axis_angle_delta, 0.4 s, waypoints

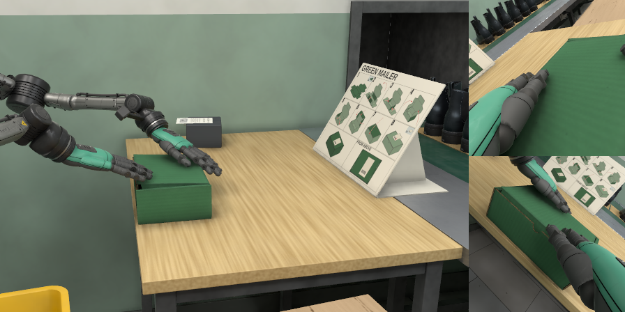R 453 -79 809, 11 16 -98, 95 29 15, 30, tips 56 104 74, 26 144 96, 4 155 100, -18 146 96, -40 124 84. L 628 46 780, -1 -28 -96, -80 58 -16, 30, tips 56 -103 76, 27 -144 96, 4 -153 102, -18 -144 97, -40 -123 85. Base. Camera 485 -1168 1211, 22 93 -29, 97 -23 0

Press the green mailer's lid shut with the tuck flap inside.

right position: -0.2 0.0 -1.3; rotation: -0.08 1.00 -0.01 1.1; gripper: 2.9; thumb: 0.0 0.0 0.0; index: 0.0 -0.1 0.1; middle: 0.0 -0.2 0.3; ring: 0.0 -0.2 0.2; little: 0.0 0.0 0.0
left position: 0.0 0.0 0.0; rotation: 0.84 -0.08 -0.54 0.1; gripper: 2.9; thumb: -0.1 -0.1 -0.1; index: 0.1 0.1 0.1; middle: 0.0 0.0 0.0; ring: 0.0 -0.1 -0.1
base: 0.0 0.0 0.0
